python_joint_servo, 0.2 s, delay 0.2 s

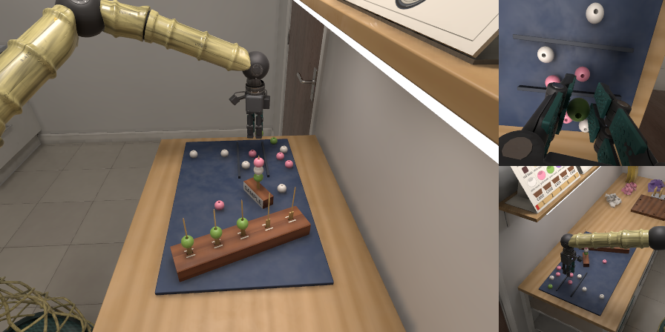R joints 117 1 -60 80 56 -67 12, 746 -675 125, 2 -1 -100, 99 17 1, 28. Torso joints 610. Base. Camera -141 -918 647, 77 23 -59, 29 -96 0
arm.servo_j([2.042, 0.025, -1.046, 1.401, 0.983, -1.177, 0.217])
arm.gripper.move(0.028)
torso.move(0.610)
base.move(0.000, 0.000, 0.000)

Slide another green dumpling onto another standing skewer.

arm.servo_j([2.113, 0.024, -1.144, 1.536, 0.974, -1.209, 0.328])
arm.gripper.move(0.018)
